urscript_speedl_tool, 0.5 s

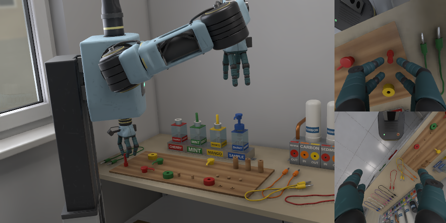R 195 225 1285, 0 100 0, -8 0 100, 112, tips 19 -66 131, 19 66 131, -19 66 131, -19 -66 131. L -227 613 1793, 0 100 0, -56 0 83, 24, tips 18 20 131, 19 -20 131, -19 -20 131, -19 20 131. Base. Camera 1482, -2 24 97, 100 8 0

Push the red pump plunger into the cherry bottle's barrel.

speedl(in_tool([0.000, 0.000, 0.000, 0.00, 0.00, 0.00]), a=5) # right
rq_move(0) # right
set_thumb([0.000, 0.000, 0.000]) # right
set_index([0.000, 0.000, 0.000]) # right
set_middle([0.000, 0.000, 0.000]) # right
set_ring([0.000, 0.000, 0.000]) # right
speedl(in_tool([0.000, 0.001, 0.002, 0.01, 0.00, 0.00]), a=5) # left
rq_move(225) # left
set_thumb([0.000, -0.012, 0.000]) # left
set_index([0.000, 0.010, 0.000]) # left
set_middle([0.000, 0.009, 0.000]) # left
set_ring([0.000, -0.010, 0.000]) # left
set_base([0.000, 0.000, 0.000])
